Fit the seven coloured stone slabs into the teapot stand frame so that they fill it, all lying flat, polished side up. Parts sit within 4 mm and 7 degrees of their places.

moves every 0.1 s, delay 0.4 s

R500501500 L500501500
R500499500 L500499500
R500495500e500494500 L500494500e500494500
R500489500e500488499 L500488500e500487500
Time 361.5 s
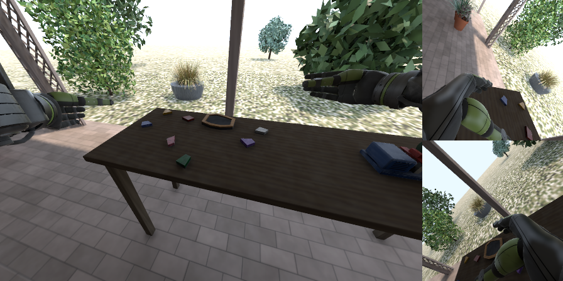C535 R565523348416515552553509584096t515488623i521606624m504606625r487607622l472604602e619576267 L420536342532533589594482472096t515512623i521394624m504394625r487393622l472396602e372527244

R500483499e500482499 L500483500e500481500
R500478499e500478500 L501479500e500478500
R500474500e500475502 L500474500e501476499
R500477500e500477502 L500477500e501477499
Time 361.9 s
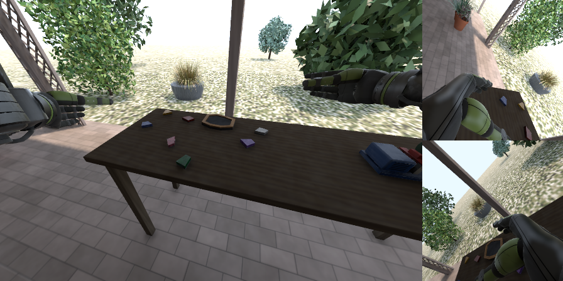C535 R565523348416515552553509584096t515488623i521606624m504606625r487607622l472604602e619577267 L420536342532533588594482472096t515512623i521394624m504394625r487393622l472396602e373528244

R500480500e500480501 L500480499e500480499
R501481500e500480500 L500481499e500480500
R501480500e500479500 L500480500e500480500
R500482500e500481500 L501482500e500481501
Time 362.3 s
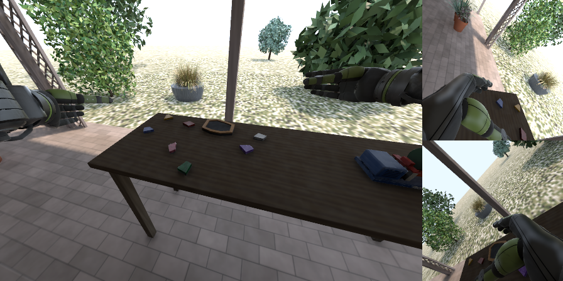C535 R565521348416515552553509584096t515488623i521606624m504606625r487607622l472604602e619575268 L420535342532533588594482472096t515512623i521394624m504394625r487393622l472396602e373526244

R500482500e500481500 L501481500e500481500
R500482500e500481500 L500482500e500481500
R500481499e500481500 L500482500e500481500
R500483499e500482499 L500483499e499482500
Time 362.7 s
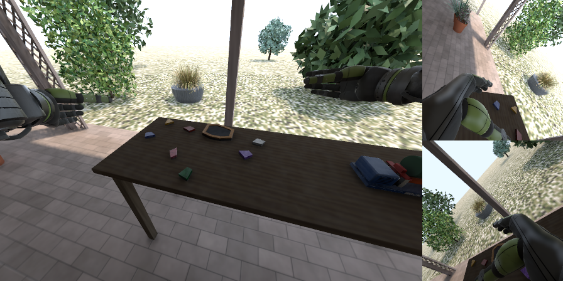C535 R565521348416515552553509584096t515488623i521606624m504606625r487607622l472604602e619575268 L420535342532533588594482472096t515512623i521394624m504394625r487393622l472396602e373526244

R500482500e500481499 L500481499e499481500
R500481500e500480500 L500480500e500480500
R500481500e500480500 L500481500e500480500
R500480500e500480500 L500481500e500480500
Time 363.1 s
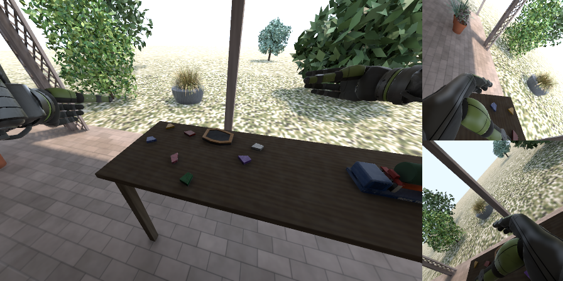C535 R565521348416515552553509584096t515488623i521606624m504606625r487607622l472604602e619576268 L420534342532533588594482472096t515512623i521394624m504394625r487393622l472396602e373527244

R501482499e500481499 L500482499e500481500
R500486499e501484497 L500486499e499483501
R500492499e501489497 L500492500e498489502
hold
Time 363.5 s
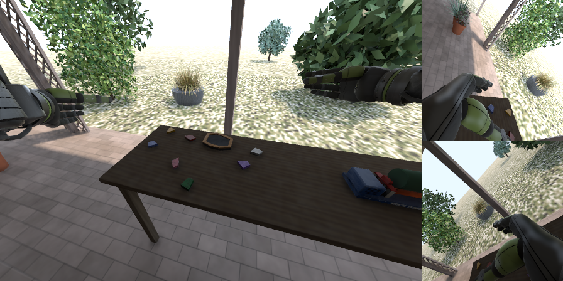C535 R565522348416515552553509584096t515488623i521606624m504606625r487607622l472604602e619576268 L420535342532533588594482472096t515512623i521394624m504394625r487393622l472396602e373527244

R500501500
L500500499
hold
hold
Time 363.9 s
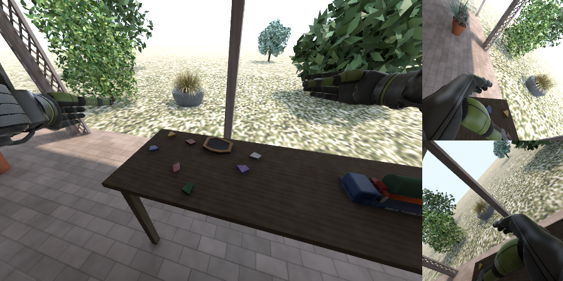C535 R565524348416515552553509584096t515488623i521606624m504606625r487607622l472604602e619577267 L420537342533533588594482472096t515512623i521394624m504394625r487393622l472396602e372527244

hold
Li499500500m500513500r500505501
Li496500500m500539491r500528499l501515506
Li495500500m501556468r501560478l505546502
Li495500500m502546454r502559452l507563478
Lm502523460r504534447l506547454
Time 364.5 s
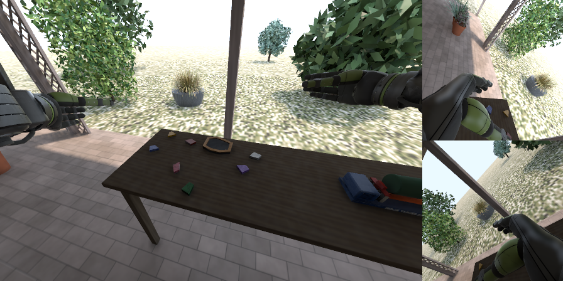C535 R565523348416515552553509584096t515488623i521606624m504606625r487607622l472604602e619577267 L420537342532533588594482472096t515512623i521394624m504394625r487393622l472396602e372527244

Lm501506479r502508466l504519457
Ll500500479
Ll500498495
Lm500500499r500500499l500500498
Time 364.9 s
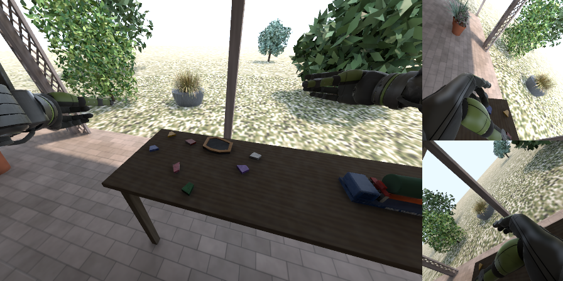C535 R565523348416515552553509584096t515488623i521606624m504606625r487607622l472604602e619577267 L420537342532533588594482472074t515512623i516395624m505450596r488452600l475442604e372527244

Ll501500498
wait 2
L501501499
L504502500499501498500
L508505501499504495500
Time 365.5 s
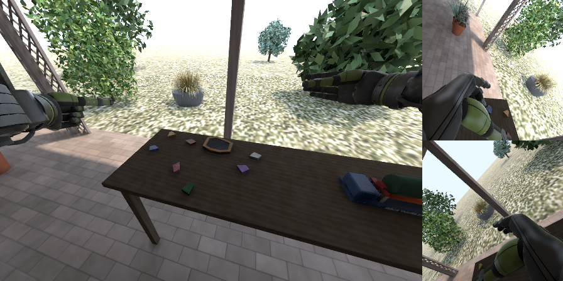C535 R565523348416515552553509584096t515488623i521606624m504606625r487607622l472604602e619577267 L420537342532533588594482472072t515512623i515395624m506456574r490460566l479461560e372527244

L513508502498506492500
L518510502496508488500
L524511502496510484500e497508504
L529511501496512481500e496511505
L534509499495514477500e495515506
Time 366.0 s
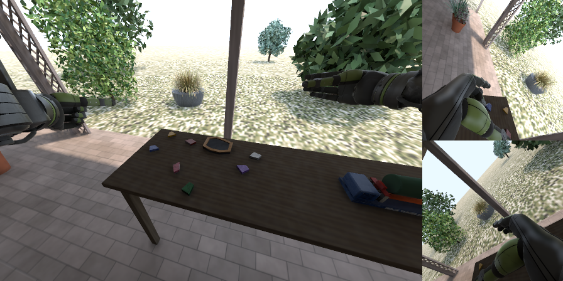C535 R565523348416515552553509584096t515488623i521606624m504606625r487607622l472604602e619577267 L422537342536533587593478470072t515512623i515395624m506456574r490460566l479461560e372528245

L538505496494516473500e495518507
L540500494494516469500
L539492492494516465500
L537483490494516461500
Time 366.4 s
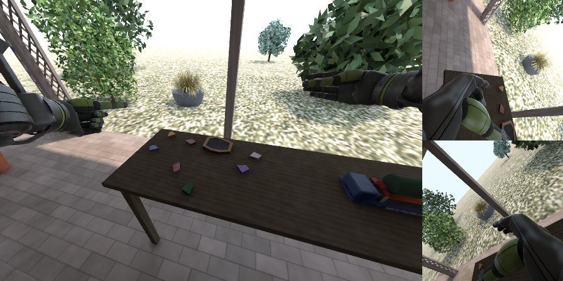C535 R565523348416515552553509584096t515488623i521606624m504606625r487607622l472604602e619577267 L435542342558526577577453458072t515512623i515395624m506456574r490460566l479461560e370533248

L532473489494516457500
L523464489494515453500
L510455491494513450500
L495450494493510447500
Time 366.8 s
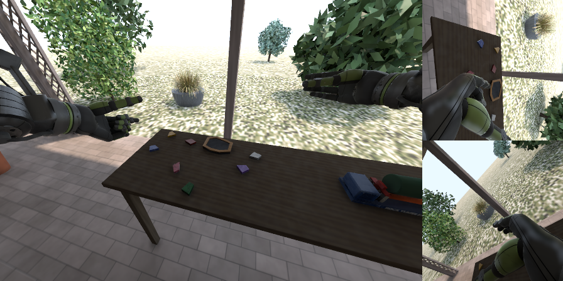C535 R565523348416515552553509584096t515488623i521606624m504606625r487607622l472604602e619576267 L453539339580497559534420450072t515512623i515395624m506456574r490460566l479461560e369542251

L477449499492508444500
L458452505492505442500e501536503
L440460511491502440500
L424474515489500440500e503534497
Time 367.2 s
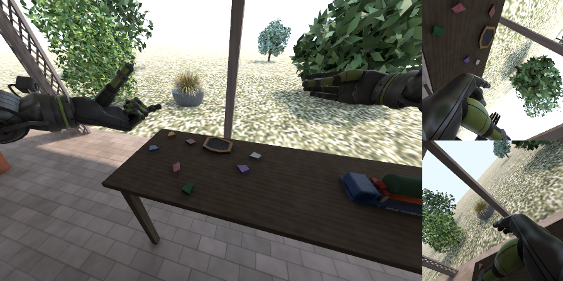C535 R565523348416515552553509584096t515488623i521606624m504606625r487607622l472604602e619577267 L461523335575453547472414457072t515512623i515395624m506456574r490460566l479461560e368550253

L411491518488497440500e505537497
L403511521486494440500
L402533521484492441500
L405555517483490442500
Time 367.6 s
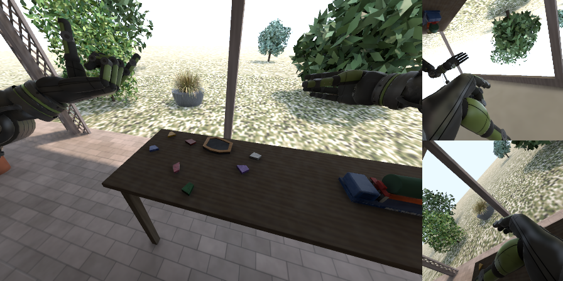C535 R565524348416515552553509584096t515488623i521606624m504606625r487607622l472604602e619577267 L442502338518417553412462470072t515512623i515395624m506456574r490460566l479461560e368564254

L413573511481488444500
L425587504480487446500
L440596496479487449500e509525487
L456601488478488452500e509522485
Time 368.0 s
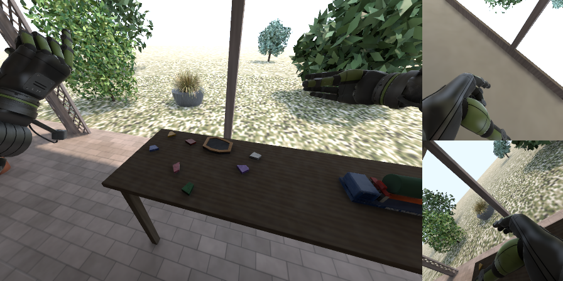C535 R565523348416515552553509584096t515488623i521606624m504606625r487607622l472604602e619576267 L394509348442455568420545461072t515512623i515395624m506456574r490460566l479461560e371583250

L471599480478490454500e510520485
L483592477482491455500e509518484
L492581477487491456500e508513484
L497567478492490458500e506509484
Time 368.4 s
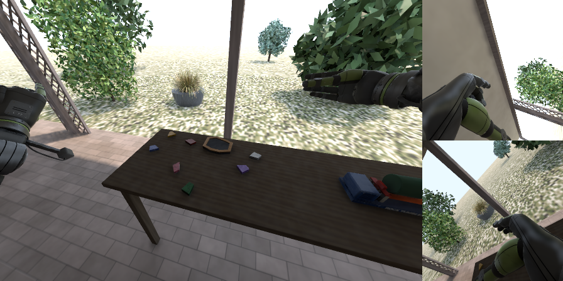C535 R565523348416515552553509584096t515488623i521606624m504606625r487607622l472604602e619576267 L365545350423523560471570435072t515512623i515395624m506456574r490460566l479461560e374592246

L499555478495489461500e505507484
L501546479496489465500e505506484
L503538480497489469500e504504486
L503530482497489474500e504503487
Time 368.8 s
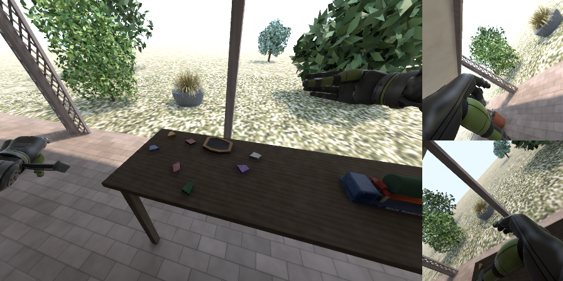C535 R565523348416515552553509584096t515488623i521606624m504606625r487607622l472604602e619576267 L357587340453581536524551418072t515512623i515395624m506456574r490460566l479461560e378600239

L503524484497491479500e503502489
L503517487498493483500e502501491
L503513490498494487500e502502493
L502508493499496492500e502501496
